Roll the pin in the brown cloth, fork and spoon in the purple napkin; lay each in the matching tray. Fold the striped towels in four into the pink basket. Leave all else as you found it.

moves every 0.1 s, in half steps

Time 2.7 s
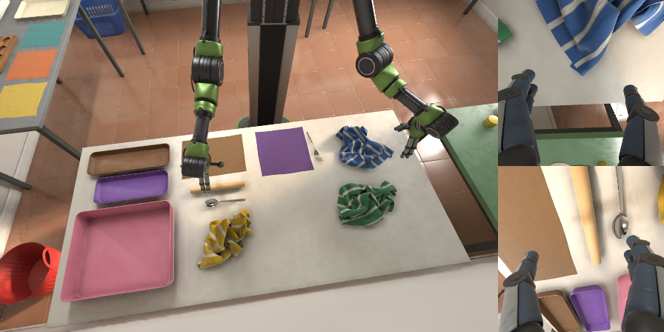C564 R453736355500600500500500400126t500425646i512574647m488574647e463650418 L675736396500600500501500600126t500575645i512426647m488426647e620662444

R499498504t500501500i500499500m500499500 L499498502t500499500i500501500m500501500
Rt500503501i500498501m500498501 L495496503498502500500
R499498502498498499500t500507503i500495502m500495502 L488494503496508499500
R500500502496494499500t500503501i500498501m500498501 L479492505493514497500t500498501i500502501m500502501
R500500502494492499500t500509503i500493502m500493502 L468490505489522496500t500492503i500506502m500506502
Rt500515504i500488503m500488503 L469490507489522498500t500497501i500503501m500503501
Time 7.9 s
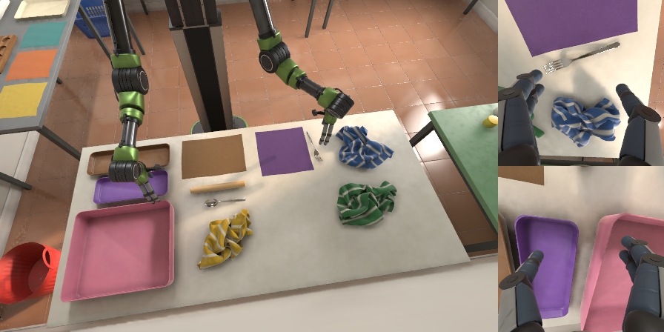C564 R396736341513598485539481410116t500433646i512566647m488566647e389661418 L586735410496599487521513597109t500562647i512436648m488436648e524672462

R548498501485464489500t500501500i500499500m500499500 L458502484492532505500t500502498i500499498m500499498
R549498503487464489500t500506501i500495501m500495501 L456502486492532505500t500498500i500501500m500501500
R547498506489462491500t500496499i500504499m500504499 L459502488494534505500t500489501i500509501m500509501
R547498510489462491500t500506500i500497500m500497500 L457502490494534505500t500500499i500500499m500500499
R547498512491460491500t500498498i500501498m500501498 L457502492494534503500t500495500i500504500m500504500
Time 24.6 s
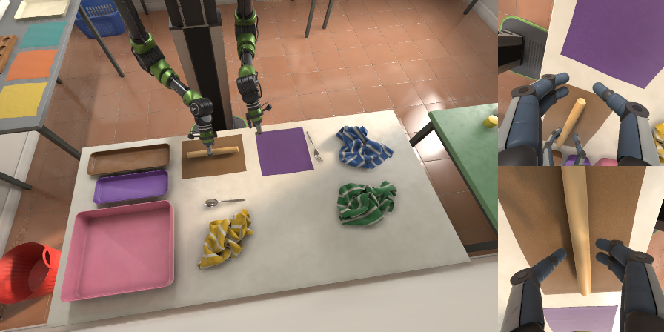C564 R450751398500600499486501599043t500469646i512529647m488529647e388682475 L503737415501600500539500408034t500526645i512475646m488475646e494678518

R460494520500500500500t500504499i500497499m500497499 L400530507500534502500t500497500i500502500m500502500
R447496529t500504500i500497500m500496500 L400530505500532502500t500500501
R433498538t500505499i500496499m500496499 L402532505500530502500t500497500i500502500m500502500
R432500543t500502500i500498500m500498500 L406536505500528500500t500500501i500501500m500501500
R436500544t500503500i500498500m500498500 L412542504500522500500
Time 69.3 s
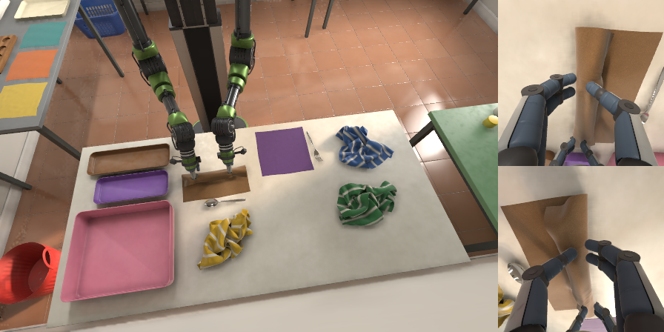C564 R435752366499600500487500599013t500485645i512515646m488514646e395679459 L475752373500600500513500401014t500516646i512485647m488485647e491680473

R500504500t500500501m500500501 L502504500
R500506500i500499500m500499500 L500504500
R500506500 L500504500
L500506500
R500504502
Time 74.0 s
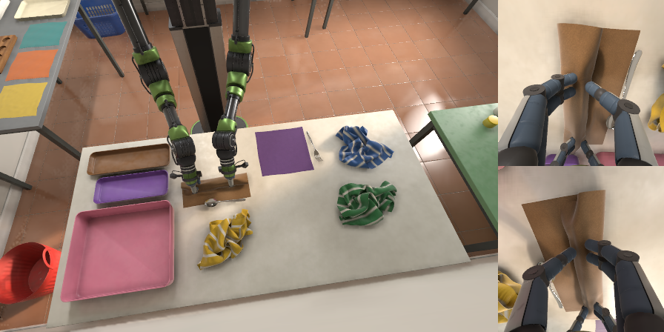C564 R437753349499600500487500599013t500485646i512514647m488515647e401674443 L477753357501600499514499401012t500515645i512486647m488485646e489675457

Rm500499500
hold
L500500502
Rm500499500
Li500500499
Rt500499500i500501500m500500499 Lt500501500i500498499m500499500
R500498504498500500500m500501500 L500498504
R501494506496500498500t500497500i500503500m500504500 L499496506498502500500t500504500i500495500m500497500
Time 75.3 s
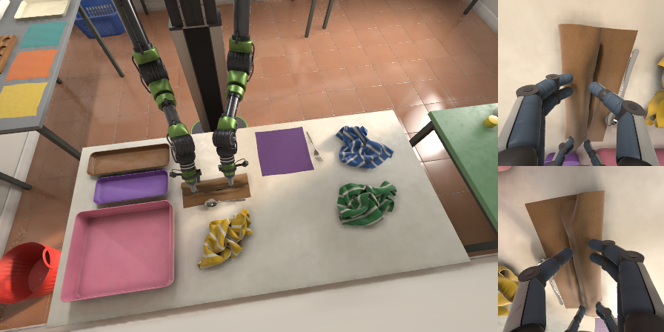C564 R437752350501600496486504599025t500479646i512520647m488521647e400675446 L477751357500600496513496401025t500522645i512479646m488480647e489676460

R500498502492500499500t500493500i500507500m500507500 L500500502492500501500t500507500i500493500m500493500
R500498500492500499500m500505500 L500500502492500499500i500495500
R500500502492500499500t500494500i500506500m500506500 L500500502492500499500t500506500i500494500m500494500
R498502502492500499500 L500500500492500499500
R498504502492500499500t500497500i500504500m500503500 L500504502492500499500t500503500i500497500m500496500
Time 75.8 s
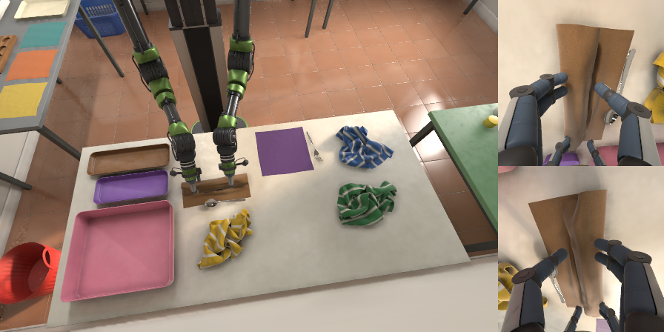C564 R437752350501599490486510599041t500470646i512528647m488529647e399676449 L477752357501600491513491401041t500530645i512472646m488472647e490677462

R500506502494500499500i500502500 L498506502492500499500i500498500m500498500
R500510502494500499500m500501500 L500510504494500499500t500501500m500498500
R500514502494500499500t500499500m500501500 L498514502494500499500i500499500m500499500
R500518504494500499500 L500518502494500499500
R500522504494500499500 L498522502492500499500
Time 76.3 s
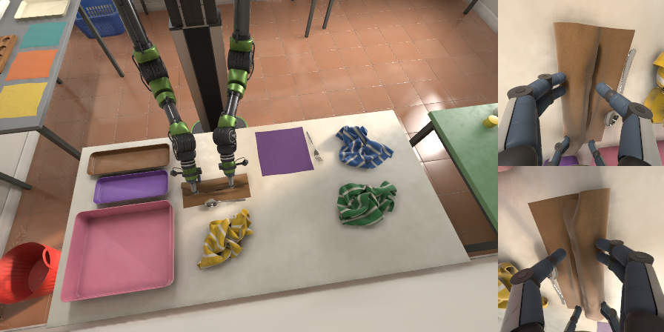C564 R437754349503599486487515598044t500469646i512530647m488530647e398677450 L477754357502599486513486402045t500531645i512470646m488469647e490677464

R498522504494500501500 L500520504
R498518504494500501500 L498518504
R500512502 L500512502496500500500
hold
hold
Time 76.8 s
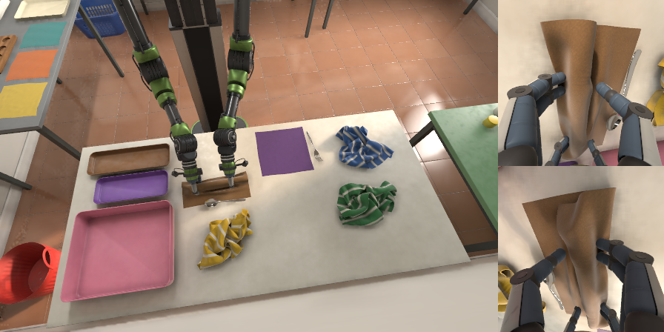C564 R437758350502598482487518597045t500468646i512530647m488530647e399677450 L477758357502598482513482402045t500531645i512470646m488469647e490677464

L500500502500500500500
hold
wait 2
Rt500505500i500495500m500496500 Lt500496500i500504500m500504500
Rt500506500i500494500m500495500 Lt500495500i500505500m500505500
Rm500495500 Lm500505500
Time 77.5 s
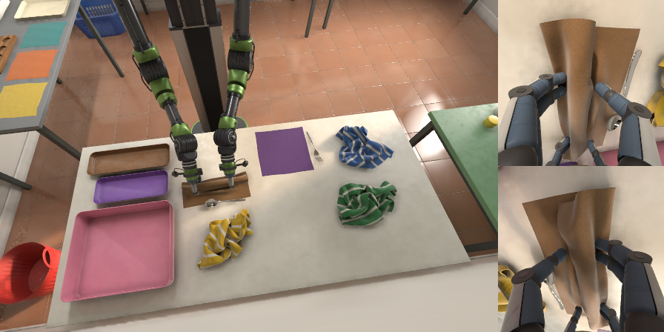C564 R437758350502598482487518597039t500472646i512527647m488528647e399677450 L477758357502598482513482402040t500529645i512472646m488472647e490677464

Rt500506500i500494500m500495500 Lt500495500i500505500m500505500
Rt500506500i500494500m500495500 Lt500495500i500505500m500505500
Rt500506500i500494500m500495500 Lm500505500
Rt500506500i500494500m500495500 Lt500495500i500505500m500505500
Rt500507499i500493499m500494499 Lt500495500i500505500m500505500
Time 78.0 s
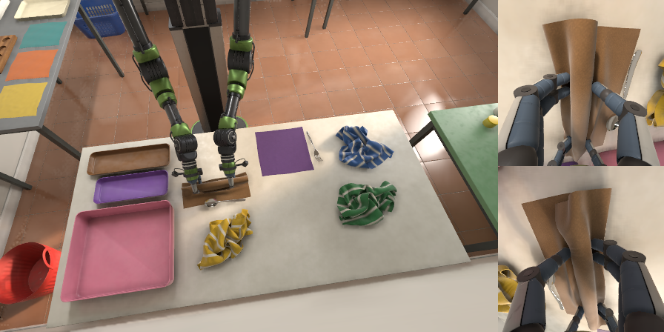C564 R437758350502598482487518597029t500477647i512522648m488524647e399677450 L477758357502598482513482402030t500524646i512477647m488477647e490677464

Rt500502499i500492499m500493499 Lt500494500i500505500m500506500
Ri500497499 Lt500499499i500506499
Li500507499m500507499
Rm500493500 Li500507499m500508499
Rm500493499 Li500507499
Rt500503499 Lt500498499i500507499m500507499
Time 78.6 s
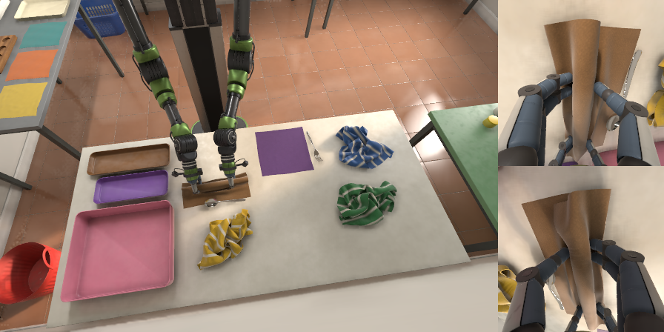C564 R437758350502598482487518597029t500475647i512520647m488521648e399677450 L477758357502598482513482402030t500528646i512480647m488481648e490677464

Rt500505498i500496499m500495498 Lt500498499i500507499m500508499
Rt500509497i500494498m500492497 Lt500498499i500507499m500508499
Rt500513496i500491497m500490496 Lt500498499i500507499m500508499
Rt500514496i500490497m500489497 Lt500498499i500507499m500503498
Lt500498499i500508499
Rm500489497 Lt500499500i500508499
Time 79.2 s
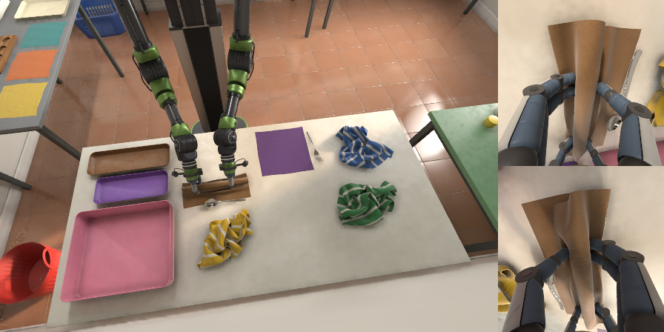C564 R437758350502598482487518597028t500475646i512520647m488521647e399677450 L477758357502598482513482402030t500532646i512485648m488484647e490677464

Li500508499
Lt500495499i500505497m500504499
Lt500490497i500508496m500506498
Lt500487496i500510495m500508497
Lt500488497
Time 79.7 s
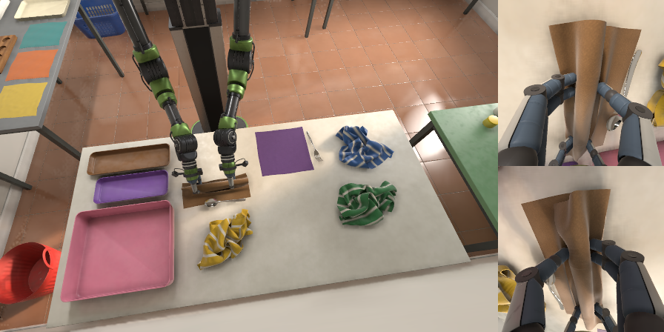C564 R437758350502598482487518597028t500475646i512520647m488520647e399677450 L477758357502598482513482402029t500532645i512486648m488485646e490677464

hold
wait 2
R499498508502500500500 L499496508502500500500
R497498514504500500500 L497496514504500502500
R496498524508500501500 L496498524506500501500
R495498533510500501500 L497498530510500501500
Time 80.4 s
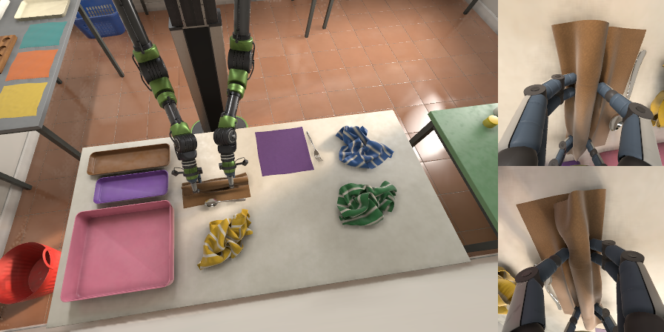C564 R437758352502599485487515598028t500475646i512520647m488520647e398677451 L476758359501599485513485402029t500532645i512486647m488485646e490678465

R496498539512500503500 L495500537512500501500
R494498543514500501500 L496498539514500501500
R494498543514500503500 L494498541514500503500
R494500545514500503500 L494498541514500503500
R494500543514498503500 L494500543514498503500
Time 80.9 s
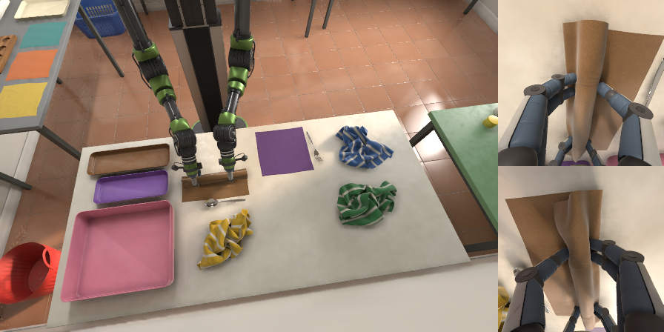C564 R436758360501600494487506599028t500475646i512520647m488520647e397678455 L476758367500600494513494401029t500532645i512486647m488485646e490679469

R494500545514498501500 L494498543514498501500
R494500545514500501500 L494498541514500501500
R494500545514500503500 L494500541514500501500
R494500543514500503500 L494500541514500503500
R494500543514500503500 L494500541514498503500
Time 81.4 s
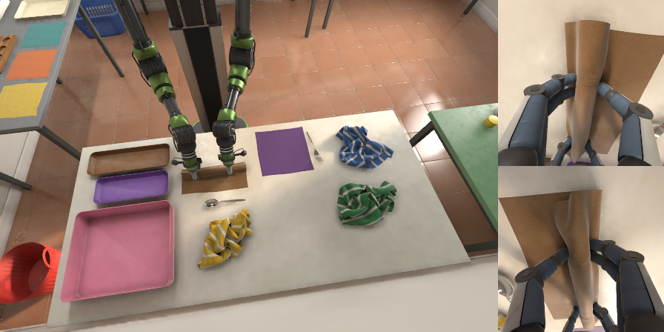C564 R434758370499600505487495599028t500475646i512520647m488520647e395679459 L474758376499600505513505401029t500532645i512486647m488485646e491679472

R494500545516500500500 L496500541514500503500
R494500545516500502500 L494500543516500502500
R494500543514498503500 L494500543516500500500
R494500543514498503500 L494502543514498501500
R494500543514500501500 L494502541514498501500
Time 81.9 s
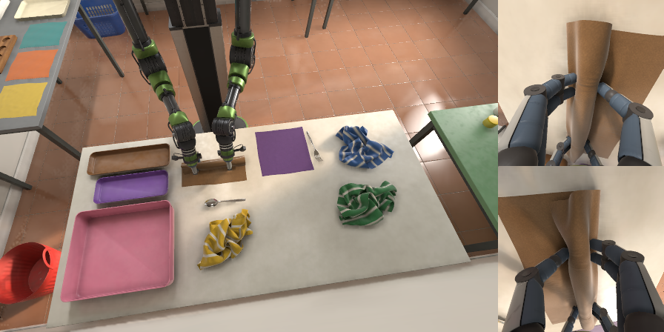C564 R433758379498599516487484598028t500475646i512520647m488520647e394680462 L473758385498599516513516402029t500532645i512486647m488485646e491680475

R494500545514500501500 L494502541514500503500
R494500543514500503500 L496502541514500503500
R496500541514500503500 L496502539514500503500
R497500532512500501500 L497502532512500501500
R496500524508500501500 L496502524
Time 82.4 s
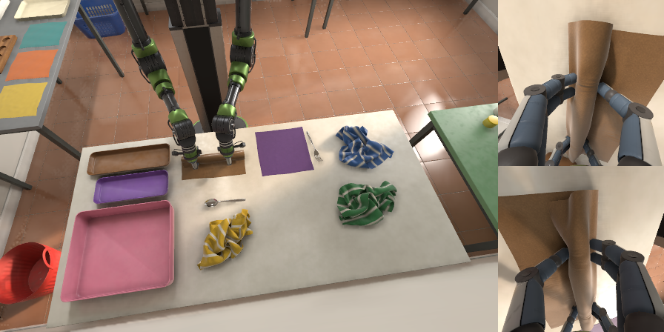C564 R432758387497597525487475596028t500475646i512520647m488520647e392680464 L472758393497597525513525404029t500532645i512487647m488485646e492680478

R497500514 L497502514
L499502508502498500500
R500500504502498500500
hold
hold
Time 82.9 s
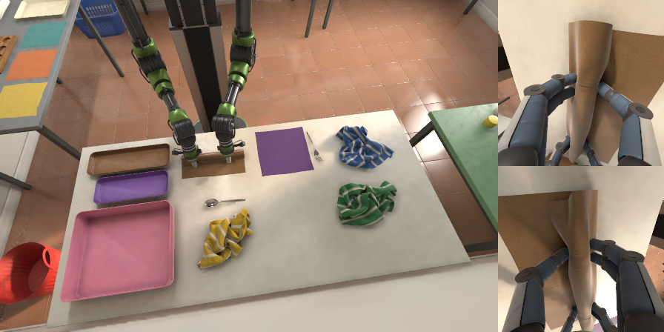C564 R432758388496596527487473595028t500475646i512520647m488520647e392681465 L472758394497596526513526404029t500532645i512487647m488485646e492681478

R500500502500500500500
L500498502500500500500
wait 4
L500502500
hold
hold
hold
L500502500
Li500509497m500508498
Rt500512496i500492497m500492497 Lt500489498
